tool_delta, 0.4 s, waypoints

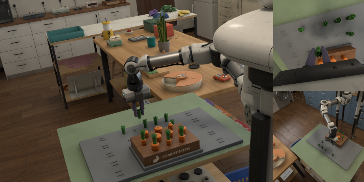R -67 642 1247, 0 100 2, 94 -1 34, 20. Base. Camera 784, -5 39 92, 99 12 0

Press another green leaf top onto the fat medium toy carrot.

R383513493500498500494 B500500500
